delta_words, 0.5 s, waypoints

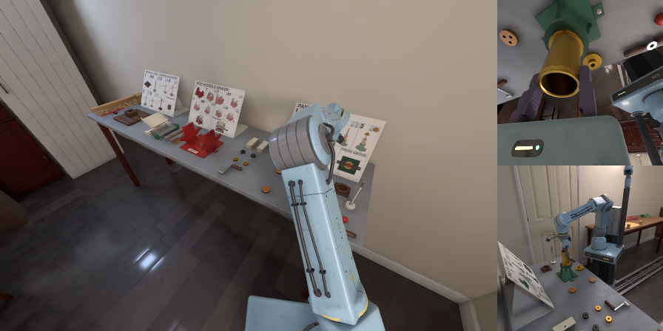R 277 464 552, 0 100 0, 69 0 -72, 48. Base. Camera 641, 0 65 76, 100 0 0

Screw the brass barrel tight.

R left 21 near 6 cw 53 close 10 B500500500
